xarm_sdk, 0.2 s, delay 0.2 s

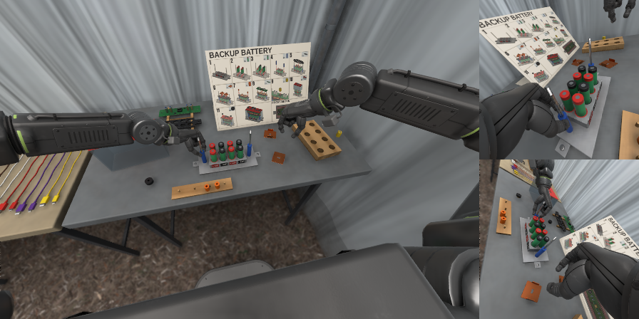R 464 -231 155, 0 0 -100, 71 71 0, 14, tips 13 21 105, 13 57 105, 6 37 62, -8 34 55, -18 32 50. L 516 44 64, -23 -30 -93, -79 61 0, 4, tips 13 -27 104, 13 -50 105, 6 -38 52, -9 -35 47, -18 -35 42. Base. Camera 127 -15 507, 59 -12 -80, -19 -98 0
right.set_servo_cartesian([463.9, -231.2, 154.7, 179.8, 0.0, 134.9])
right.set_gripper_position(144)
right.move_thumb(12.8, 20.9, 104.8)
right.move_index(12.6, 57.3, 104.9)
right.move_middle(5.5, 37.0, 61.9)
right.move_ring(-8.1, 34.0, 55.4)
right.move_little(-17.6, 32.4, 49.8)
left.set_servo_cartesian([516.1, 43.9, 64.4, -179.9, -22.1, -127.5])
left.set_gripper_position(42)
left.move_thumb(13.0, -27.4, 103.9)
left.move_index(13.2, -50.1, 104.6)
left.move_middle(5.6, -37.9, 52.3)
left.move_ring(-8.8, -35.2, 46.9)
left.move_little(-18.5, -35.4, 42.5)
base.move(0.0, 0.0, 0.0)

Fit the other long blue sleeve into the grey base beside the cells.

right.set_servo_cartesian([464.0, -231.2, 154.6, 179.8, 0.0, 134.9])
right.set_gripper_position(141)
right.move_thumb(12.9, 21.0, 104.8)
right.move_index(12.4, 57.1, 104.9)
right.move_middle(5.5, 37.1, 62.1)
right.move_ring(-8.1, 34.0, 55.9)
right.move_little(-17.4, 32.4, 49.8)
left.set_servo_cartesian([516.3, 43.8, 63.8, -179.8, -22.0, -127.5])
left.set_gripper_position(97)
left.move_thumb(13.2, -23.7, 104.2)
left.move_index(13.2, -53.8, 104.8)
left.move_middle(5.5, -37.4, 52.7)
left.move_ring(-9.0, -35.4, 46.8)
left.move_little(-18.1, -35.5, 42.3)
base.move(0.1, 0.0, 0.0)
